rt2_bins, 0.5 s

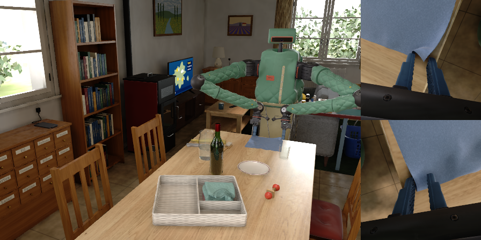R 447 -81 18, 35 1 -94, 94 4 35, 21. L 438 128 18, 34 2 -94, -94 -4 -35, 21. Base. Camera 2655 321 811, -87 -40 -30, -42 91 0

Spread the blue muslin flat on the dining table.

0 128 128 151 127 154 128 186 128 128 151 127 154 127 185 128 128 128
